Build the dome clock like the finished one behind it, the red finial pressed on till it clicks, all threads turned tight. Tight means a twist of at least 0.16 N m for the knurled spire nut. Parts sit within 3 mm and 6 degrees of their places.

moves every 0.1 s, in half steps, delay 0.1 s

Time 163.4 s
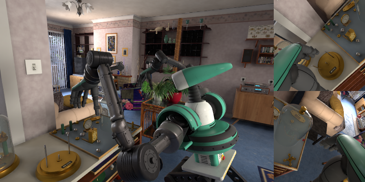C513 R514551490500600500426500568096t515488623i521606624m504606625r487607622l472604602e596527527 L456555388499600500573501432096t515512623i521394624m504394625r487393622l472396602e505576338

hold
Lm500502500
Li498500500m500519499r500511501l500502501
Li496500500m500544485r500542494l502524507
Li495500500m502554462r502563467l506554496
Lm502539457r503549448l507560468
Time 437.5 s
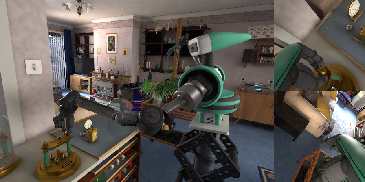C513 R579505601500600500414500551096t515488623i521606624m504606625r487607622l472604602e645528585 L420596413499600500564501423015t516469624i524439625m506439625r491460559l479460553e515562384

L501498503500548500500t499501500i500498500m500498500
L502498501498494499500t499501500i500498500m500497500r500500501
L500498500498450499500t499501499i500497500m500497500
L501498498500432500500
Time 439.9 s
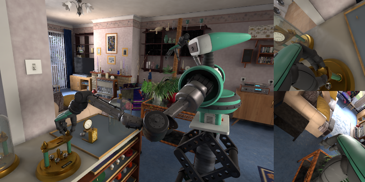C513 R579505601500600500414500551096t515488623i521606624m504606625r487607622l472604602e645528585 L420596413499600500595501469014t516468624i523439625m506439625r490460560l479460555e521567379

L500496500503596499500t499493498i500503499m500503499r500500499l500500499
L499496502502582501500t500501500i500501500m500500499r500500502l500501501
L499498502500572500500t500501500i500499500m500499500r500500502
L501498503500558500500t500501500i500498500m500498500
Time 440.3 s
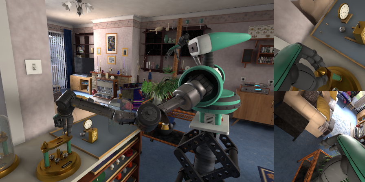C513 R579505601500600500414500551096t515488623i521606624m504606625r487607622l472604602e645528585 L420596413499600500553501415016t517469624i524439625m506438625r490460559l479460554e512561387

L503496503500532500500t499502500i500498500m500497500
Li500498500
hold
Lt500500499
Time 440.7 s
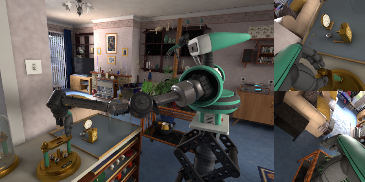C513 R579505601500600500414500551096t515488623i521606624m504606625r487607622l472604602e645528585 L420595413499600501528501404022t516472624i524436625m506435625r490460560l479461555e506553395

L500500500500490500500
L499500497500464500500
L500500496500440500500t500499500
L501498496500430500500l500500501
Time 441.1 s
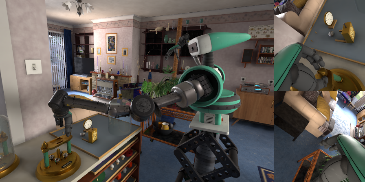C513 R579506601500600500414500551096t515488623i521606624m504606625r487607622l472604602e645528585 L420595413499600500539501408023t516473624i524436625m506435625r490460560l479461555e509557391

L503498499500418500500i500499500m500499500r500500502l500500502
L499500502502402501500t499500500i500499500e542538463
L499500504502394501500i500499500r500500502l501500502
L499500504502390501500r500500502
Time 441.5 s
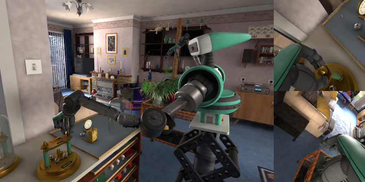C513 R579505601500600500414500551096t515488623i521606624m504606625r487607622l472604602e645528585 L420595413499600500585501448023t516472624i524435625m506434625r490460562l478461556e519566380

L499498502500388500500t500501500i500499500m500499500l500500502e493522529
L499500502501388498500r500500502l500500502
L499498502500388500500
L502498501498388499500t500499500i500501500m500502500r500499502
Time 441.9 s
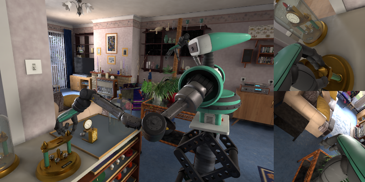C513 R579505601500600500414500551096t515488623i521606624m504606625r487607622l472604602e645528585 L420596413499600501596501527024t515473624i524434625m506433625r491461564l479461558e519571385

L501500503499388497500t500497500i500504500m500504500
L500500504499398497500m500504500
L500498504498472499500t500502500i500504500m500504500
L502496501498558499500t500498500i499500500m500500499
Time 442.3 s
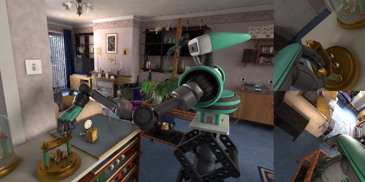C513 R579505601500600500414500551096t515488623i521606624m504606625r487607622l472604602e645528585 L420596413498600502547499588020t515471624i524437625m506437625r491460566l479461559e510569404

L503498497500600500500t501492498i499502499m500503498r499500498l500500498e542518405
L501498498500610500500t501486496i499504498m499505497r500500497
L500498500500612500500t501487496i499506498r500500497l501500497
L499498502500612500500t500488497i499507498m500505499r500500497
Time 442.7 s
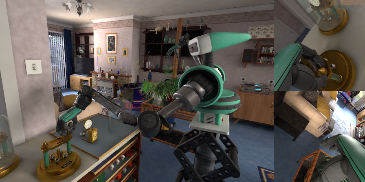C513 R579505601500600500414500550096t515488623i521606624m504606625r487607622l472604602e645528585 L420596413499600501588501547016t516469623i523438625m506439624r490460564l479461558e517572389

L498498499501612498500t499489497r500500497l501499498
L498498499503612499500r500500497l500499498
L500496500502610501500t499488496m500505498r500500497l500500498
L501496498502606501500t499490497i500505498l500500498
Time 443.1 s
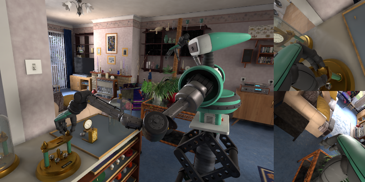C513 R579505601500600500414500551096t515488623i521606624m504606625r487607622l472604602e645528585 L420596413500600500594500466015t516469623i523439625m506439624r490460561l479460555e520568380

L500496500502592501500t500496499i500502499m500502499r500499500l501500500
L500496500502578501500t500501500i499500500m500499500r500500502l500500501
L499498502502568501500t500501500i499499500
L501498503500542500500t499502500i500499500m500498500l500500501
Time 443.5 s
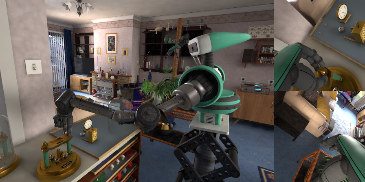C513 R579505601500600500414500551096t515488623i521606624m504606625r487607622l472604602e645528585 L420596413499600500551501414016t517469624i523438625m506439624r491460560l479460554e512561388

L502496501500490500500i500499500
L501498496500450500500
L503498497500432500500
L501498498501416498500
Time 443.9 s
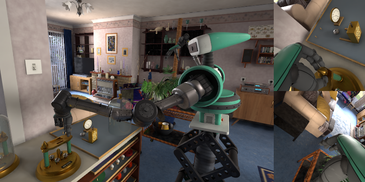C513 R579506601500600500414500550096t515488623i521606624m504606625r487607622l472604602e645528585 L420595413499600501551501414020t516472624i523436625m506437624r491460561l479460555e512561388

L499500502501402498500
L499502504500396500500
L499500504502394501500
L499500502502392501500m500499500r500500501l500500501
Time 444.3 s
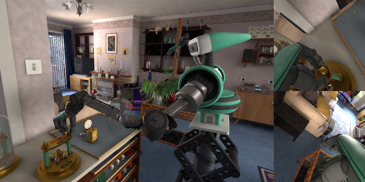C513 R579505601500600500414500551096t515488623i521606624m504606625r487607622l472604602e645528585 L420596413499600500594501466020t516471624i523436625m506436624r491460561l479460555e520567379

L500500500500390500500i500499500m500498500r500500502l500500502
L500498500500388500500
L501498503501388498500t499502501i501500501m500500501r499500504l500501504
L501500503499388497500i501503501m500503501
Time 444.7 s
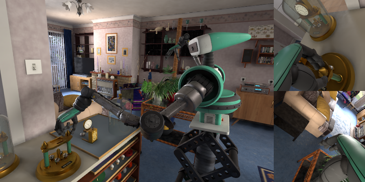C513 R579505601500600500414500551096t515488623i521606624m504606625r487607622l472604602e645528585 L420595413498600501589501545022t516472624i523435625m506435624r491460563l479460557e517570387

L500500504499394497500i500504500
L502500505499464497500t500497500i500502500m501500500
L502498501499552497500t500491498i499503499m500502499r500500499l501500499
L501498496498598499500t501486497i499506498m500505498r500500497l501500497
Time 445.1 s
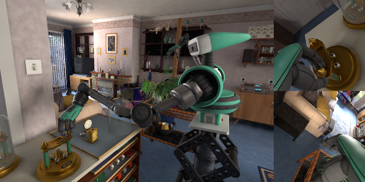C513 R579506602500600500414500551096t515488623i521606624m504606625r487607622l472604602e645528585 L420596414498600501547500588021t515473625i524438626m506436626r490460566l478461560e510568403

L503498497500610500500t501484495i499508497m499507497e542506403
L501498498500612500500r500500497l501500497
L498498499500612500500m500506498r500500497l501499497
L498498499502610501500t498486496
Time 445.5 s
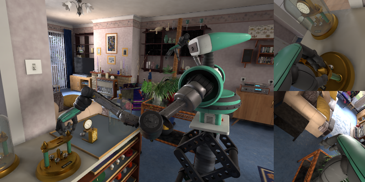C513 R579505601500600500414500551096t515488623i521606624m504606625r487607622l472604602e645528585 L420596414499600500595501530015t517468624i524439625m506439624r490460563l479461557e518570385

L499498497503608499500r500500497l500500498
L499496497503608499500l500500498
L499496497502606501500t498487496
L499496497502596501500t499494498i499503499m500503499
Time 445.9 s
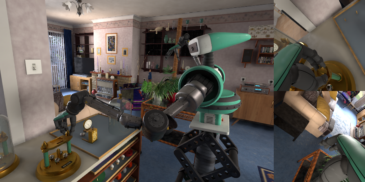C513 R579505601500600500414500551096t515488623i521606624m504606625r487607622l472604602e645528585 L420596413500600500587500451014t517468624i524439625m506439625r490460560l479460554e519566379

L500496500502582501500t500501500i500501500m500499500r500500501l500500501
L499498502502570501500i500499500
L501498503503550499500t500502500i500499500m500498500
L502498501503500499500t500502500i500498500m500498500
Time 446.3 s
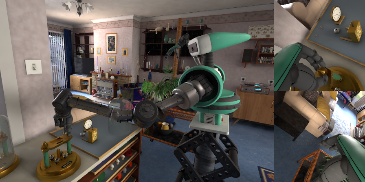C513 R579505601500600500414500551096t515488623i521606624m504606625r487607622l472604602e645528585 L420596413499600500542501409017t517470624i524438625m506438625r490461560l478460554e510558390

L503498499500456500500t500502500i500498500m500498500
L503496497500436500500
L501498498500422500500t499501500i500498500m500498500r500500502l501500502
L499502504500406500500e544534459
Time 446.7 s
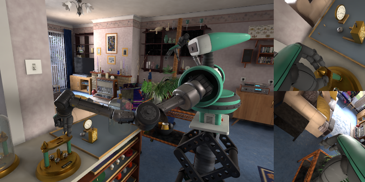C513 R579505601500600500414500551096t515488623i521606624m504606625r487607622l472604602e645528585 L420595413499600500560501420022t517472624i524436625m506435625r490460560l478460554e514562385

L499502504502396501500r500500502e534536479
L499498504502394501500r500500502l500500502
L499498502500392500500t499501500r500500502
L499498502500390500500i499499500r500500502l500500502
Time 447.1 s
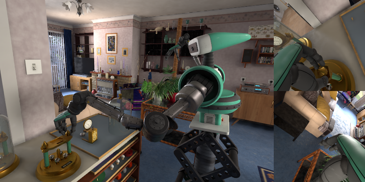C513 R579505601500600500414500551096t515488623i521606624m504606625r487607622l472604602e645528585 L420596413499600501598501481023t516472624i524434625m506434625r490461563l479460556e521569380

L499500502500388500500r500500502l500500502
L500498500501388498500t499500500i500501500r500499502
L502500501501388498500t499496500i500505500m500504500
L501500503499388497500
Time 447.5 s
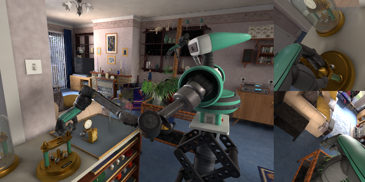C513 R579505601500600500414500551096t515488623i521606624m504606625r487607622l472604602e645528585 L420596413498600502581500559024t516473624i524434625m506434625r490460565l478460559e515571392

L500498504496446499500t500501500i500504500m500504500
L501496503496536499500t501497500i500500499m500499500
L503500497499592497500t501493498i500502499m500502499r500500498l501500499
L501498496501610498500t501487497i499505499m500504498r500500497l501500497
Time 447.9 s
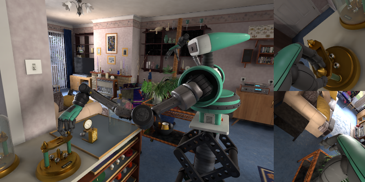C513 R579506602500600500414500550096t515488623i521606624m504606625r487607622l472604602e644528585 L420596413498600500557501582019t515471624i524438625m506437625r490460566l478460559e511570401

L500498500500612500500t501486495i499506498m500505497r500500497e539496412
L499498502502612501500t500486496i499508498m500505498r500500497l500500498
L497498501502612501500r500500497l500500498
L498498499502612501500i499508498m500506499r500500497l500500498
